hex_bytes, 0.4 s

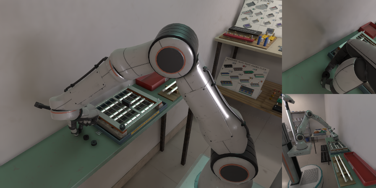R -288 687 693, -20 98 5, 28 1 96, 8, tips 22 45 176, 23 85 178, 9 64 89, -15 61 79, -31 60 72. Base. Camera 1570, -1 58 81, 100 2 0

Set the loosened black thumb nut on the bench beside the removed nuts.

800800800800800800E697F278680F7E88818128007FA80E8027F7810800800800800800800
